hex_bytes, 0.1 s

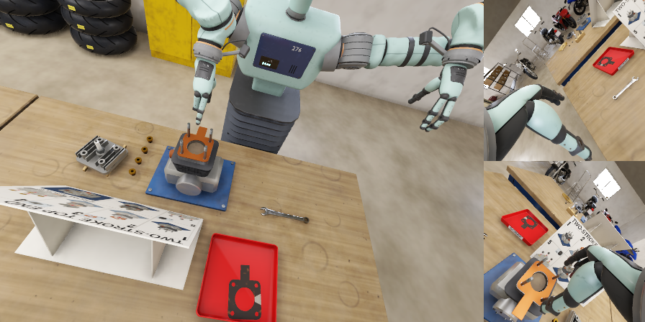R -20 378 425, 0 100 1, -19 1 -98, 49, tips 13 -3 104, 13 81 105, 5 36 64. L 507 268 414, 0 100 0, 14 0 99, 81, tips 13 10 103, 18 -89 104, 3 -90 105. Base. Camera 665, 17 79 59, 98 -20 0

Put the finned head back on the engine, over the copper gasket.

8008008008008008003168007D77F38238227F37FD9038D5800800800800800800000800800800800800800800800800800800800
